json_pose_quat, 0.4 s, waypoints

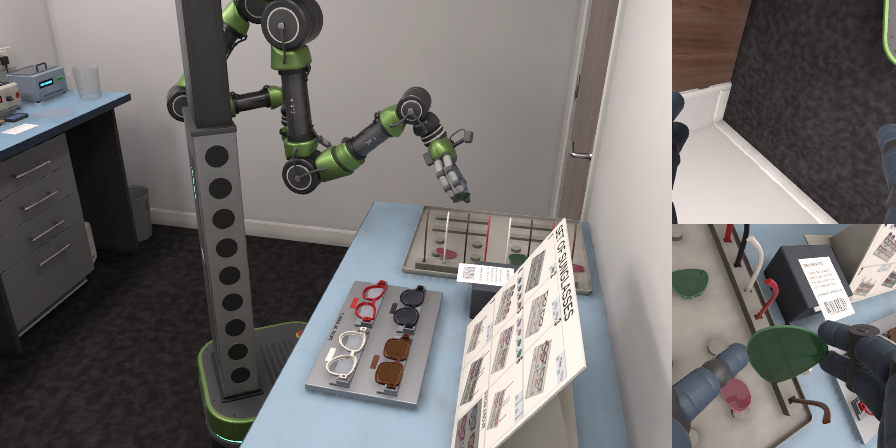R 382 -540 1073, 6 -77 -63, -69 -49 53, 47, tips 0 -32 145, 12 31 146, -12 32 146. L 235 192 919, 51 -16 -84, -82 20 -53, 126, tips 0 75 145, 12 -74 147, -12 -74 147. Base. Camera -292 -1709 1652, 27 85 -44, 95 -31 -2
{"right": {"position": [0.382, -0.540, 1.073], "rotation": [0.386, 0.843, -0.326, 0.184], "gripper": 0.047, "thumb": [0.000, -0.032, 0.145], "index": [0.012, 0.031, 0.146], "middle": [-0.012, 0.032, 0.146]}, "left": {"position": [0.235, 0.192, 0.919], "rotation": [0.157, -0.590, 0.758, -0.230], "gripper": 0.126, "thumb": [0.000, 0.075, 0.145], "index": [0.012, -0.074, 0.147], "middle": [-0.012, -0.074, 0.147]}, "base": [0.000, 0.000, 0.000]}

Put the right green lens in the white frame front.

{"right": {"position": [0.292, -0.606, 1.112], "rotation": [0.554, 0.821, -0.034, 0.133], "gripper": 0.032, "thumb": [0.000, -0.028, 0.145], "index": [0.012, 0.027, 0.146], "middle": [-0.012, 0.029, 0.146]}, "left": {"rotation": [0.158, -0.590, 0.758, -0.230]}}
